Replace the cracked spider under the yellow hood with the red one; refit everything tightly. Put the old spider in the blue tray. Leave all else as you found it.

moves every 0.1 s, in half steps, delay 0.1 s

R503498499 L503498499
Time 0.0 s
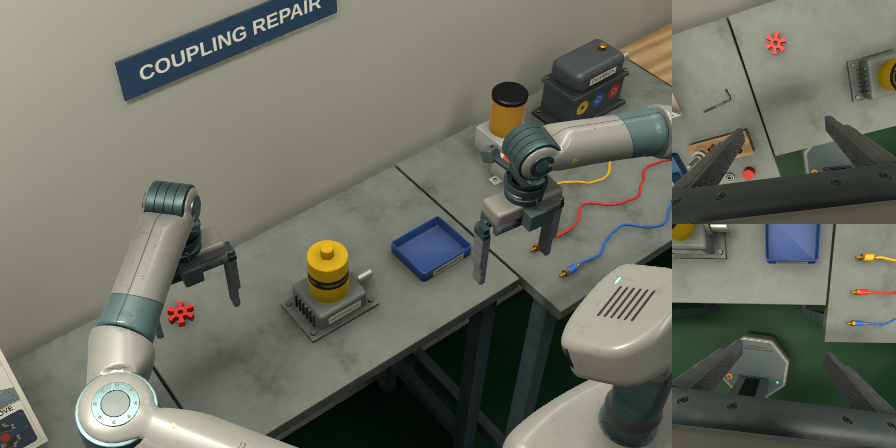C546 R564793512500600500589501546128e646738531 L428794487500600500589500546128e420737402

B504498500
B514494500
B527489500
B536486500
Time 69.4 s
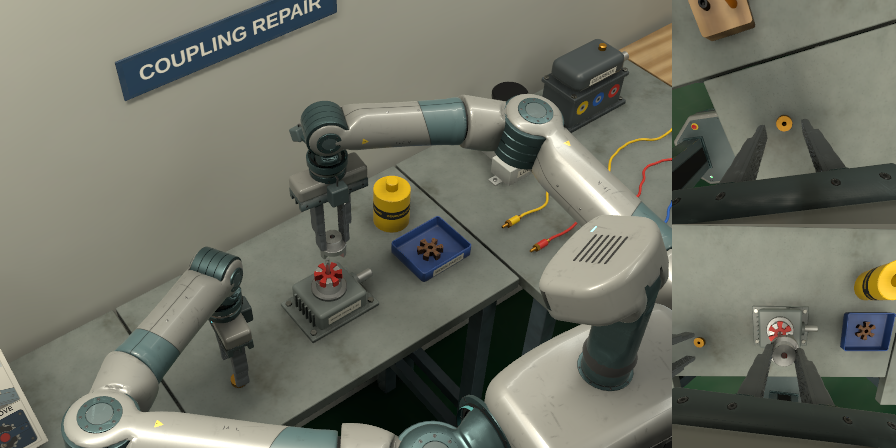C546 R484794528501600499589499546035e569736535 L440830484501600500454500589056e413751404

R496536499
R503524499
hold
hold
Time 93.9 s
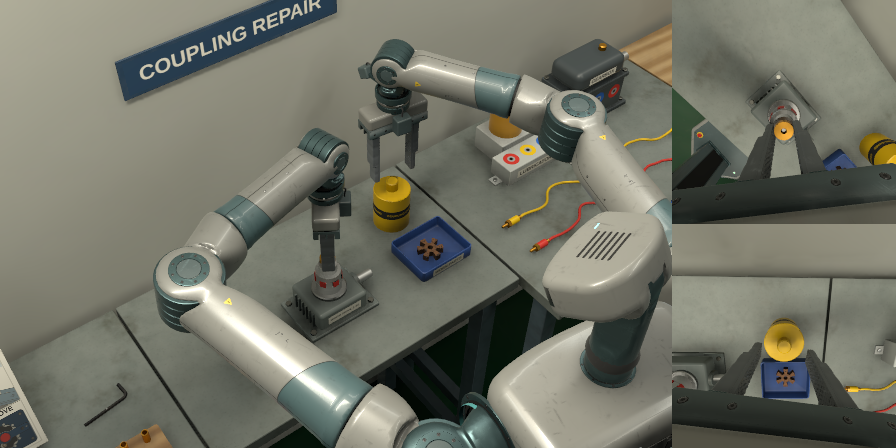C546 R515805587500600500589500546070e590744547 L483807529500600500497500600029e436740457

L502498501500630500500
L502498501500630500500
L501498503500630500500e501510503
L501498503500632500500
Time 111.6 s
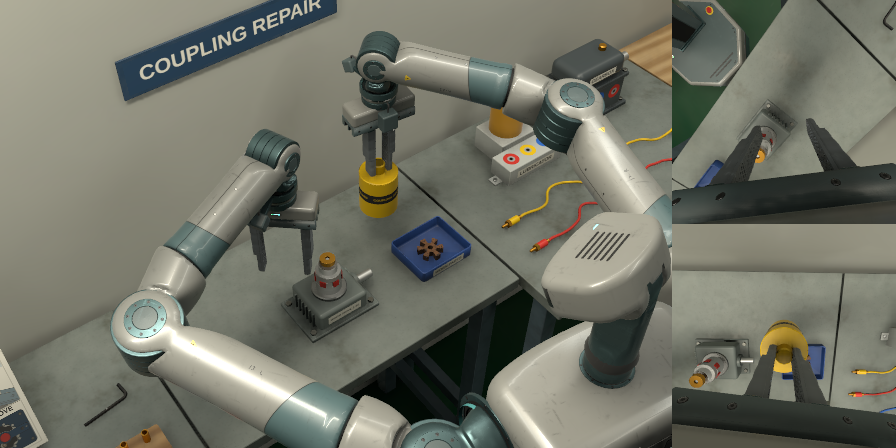C546 R506790571500600501589499546025e587735544 L462794512500600500401500511070e424742437

R443440394 L400484416497480501500
R443442394 L403484417498480499500
R443448392 L415486427498484499500
R443458392 L435488442500486500500e484498434
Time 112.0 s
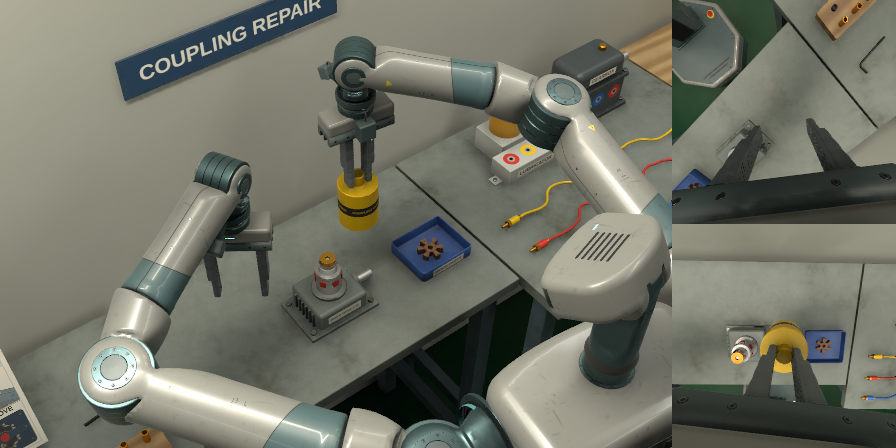C546 R496779553500600501589499546025e578729539 L444791497500600500400500499070e417743418

R444480395 L461492466e492496461
R448506404 L484496484499496502500
R462542430
R477568456
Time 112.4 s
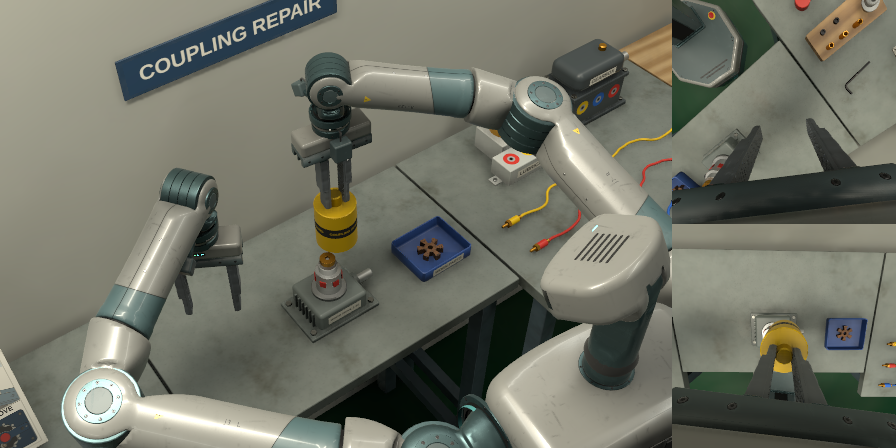C546 R486775534500600501589499546025e569726533 L435790489501600500400501492070e414743409

R492584478
R499584489
R502580494 L504496499
R503570499
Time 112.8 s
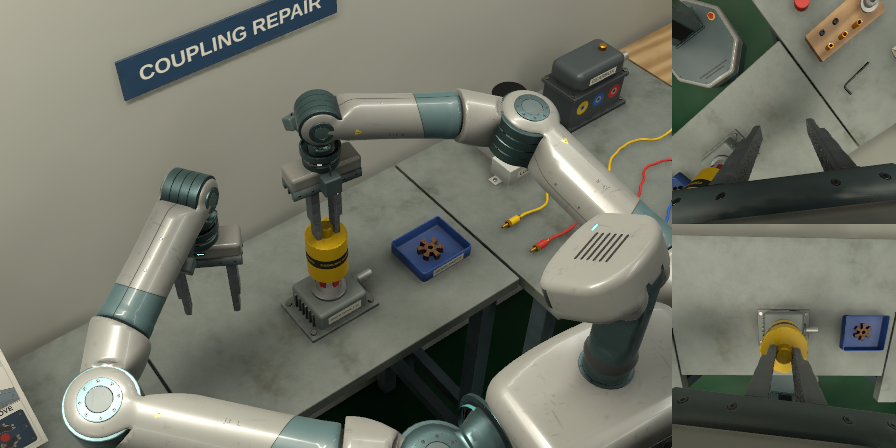C546 R482789528500600500589500546025e566733533 L434790489500600500400500492070e415743409

R503546499
hold
hold
hold
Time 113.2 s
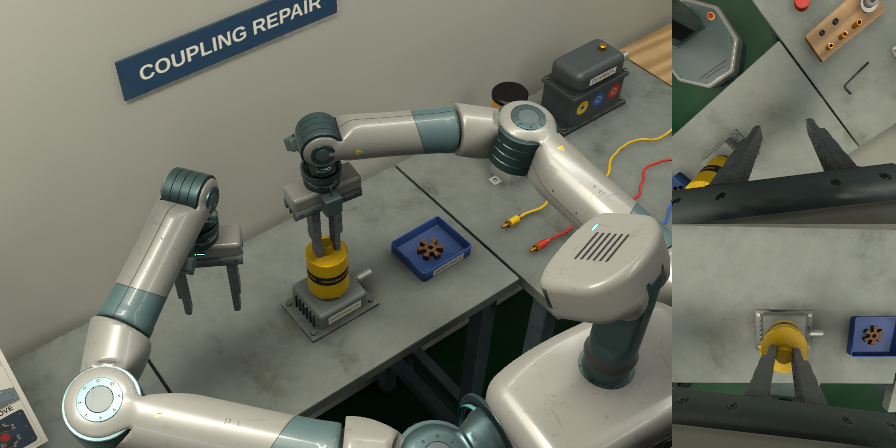C546 R482798528500600500589500546025e567739534 L435790489500600500400500492070e415743409

hold
hold
hold
R504496501
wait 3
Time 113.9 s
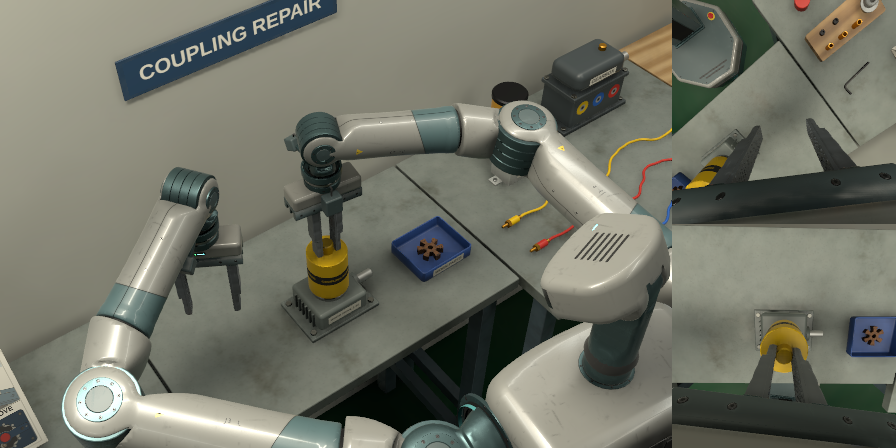C546 R482798529500600500589500546025e567739534 L435790489500600500400500492070e415743409

R505506497
R505514497
R505520497
R503520499
hold
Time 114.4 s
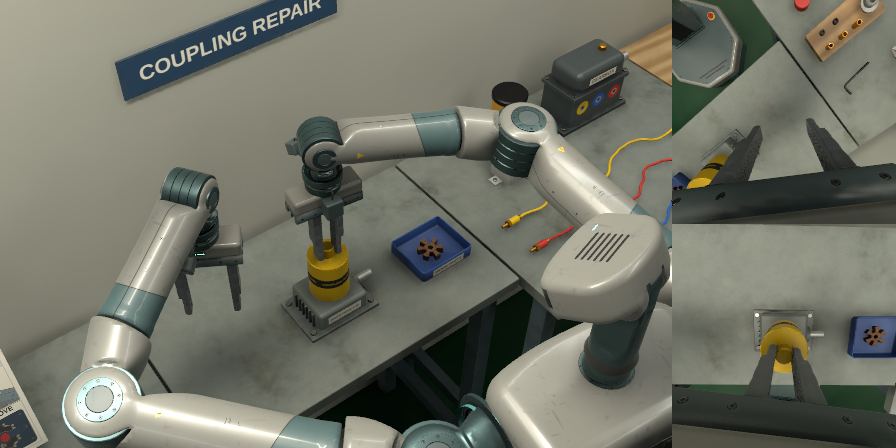C546 R483801528500600500589500546025e567740535 L435790489500600500400500492070e415743409

R503504499
hold
hold
R503498499
hold
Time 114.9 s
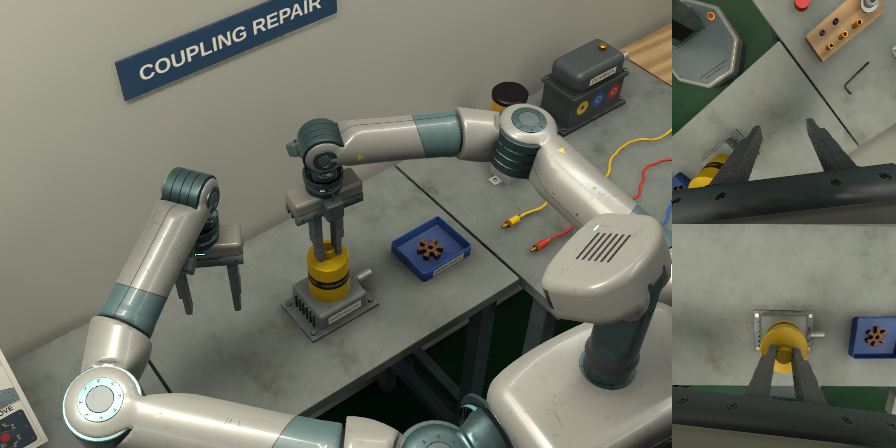C546 R483802529500600500589500546025e567741535 L435790489500600500400500492070e415743409

R503498499
hold
hold
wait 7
R503498499500500500531
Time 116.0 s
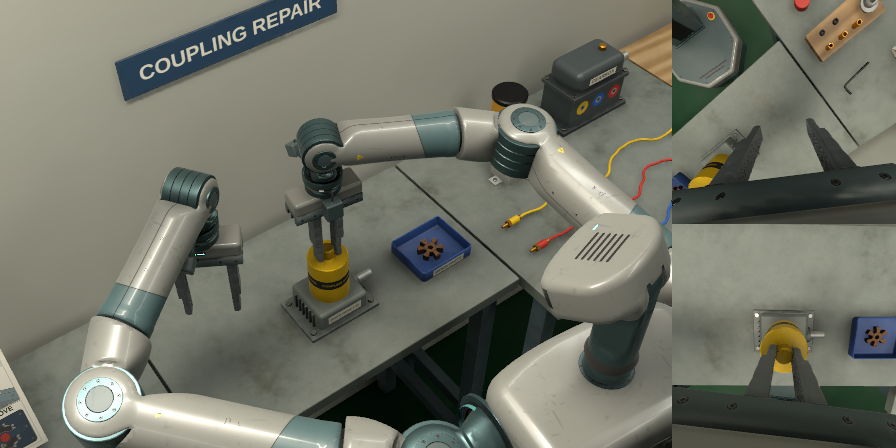C546 R482802529500600500589500546025e567741535 L435790489500600500400500492070e415743409

hold
hold
hold
R504496499
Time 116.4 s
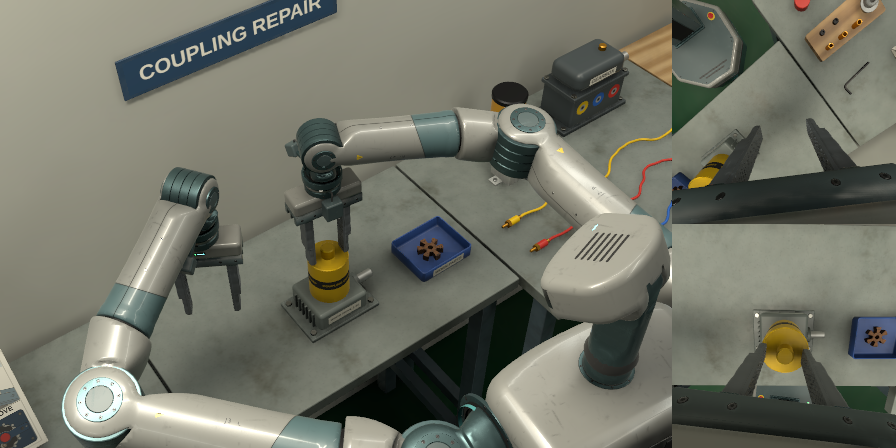C546 R482802529500600500589500546056e567741535 L435790489500600500400500492070e415743409

R505476497
R504452499
R511428512
R521422530
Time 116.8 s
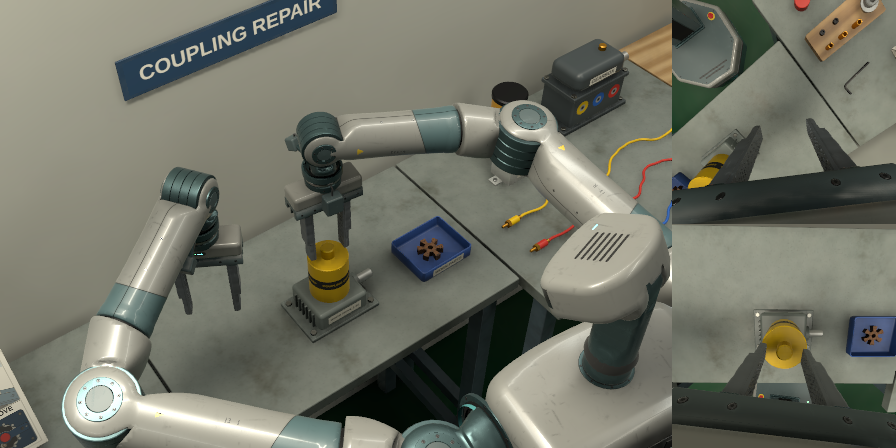C546 R483797529500600500589500546056e567739535 L435790489500600500400500492070e415743409

R540436562
R557462589
R567482609
R569490614
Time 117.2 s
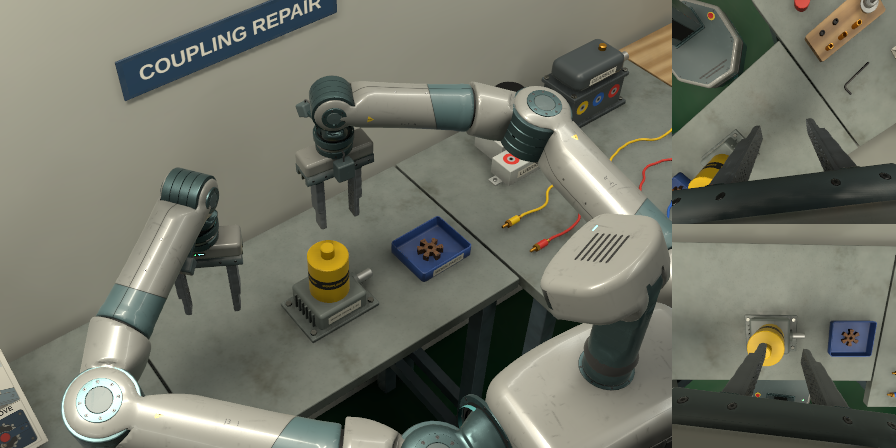C546 R489787540500600500589500546056e572733537 L435790489500600500400500492070e415743409

R569490614
R569490609
R563490597
R551492580
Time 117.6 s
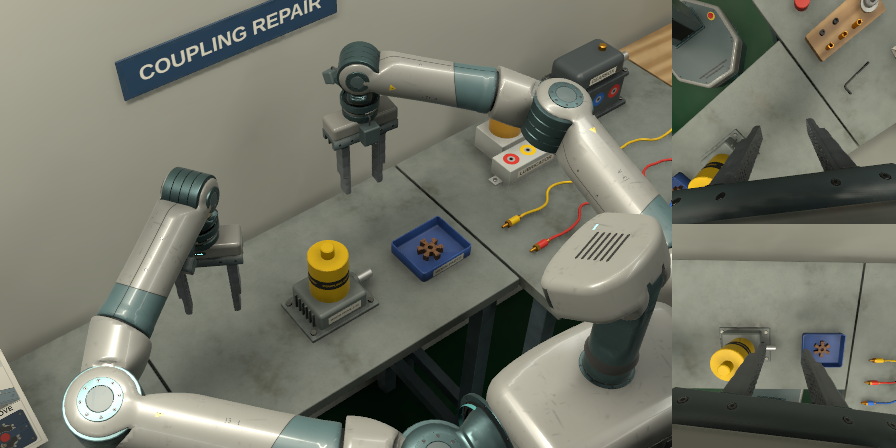C546 R500786561500600500589500546056e581733542 L435790489500600500400500492070e415743409

R532496549
R518498523
hold
hold
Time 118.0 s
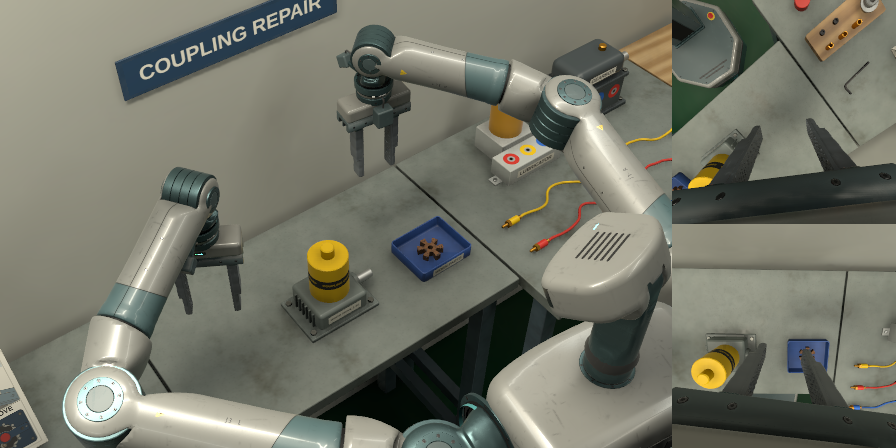C546 R505785569500600500589500546056e585733543 L435790489500600500400500492070e415743409

hold
hold
R503498499
hold
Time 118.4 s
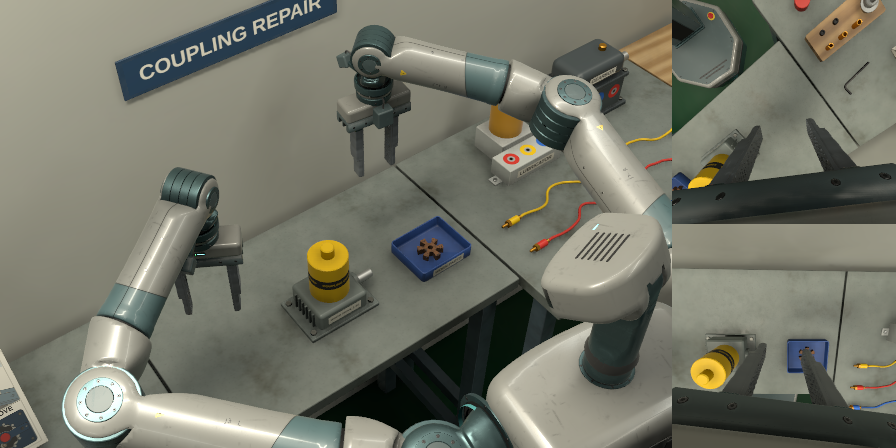C546 R505785569500600500589500546056e585733543 L435790489500600500400500492070e415743409

hold
hold
hold
hold
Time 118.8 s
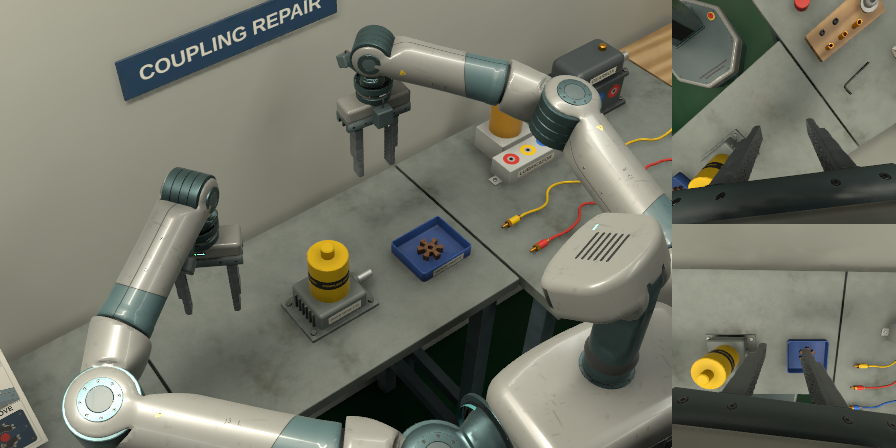C546 R505785569500600500589500546056e585733543 L435790489500600500400500492070e415743409

done
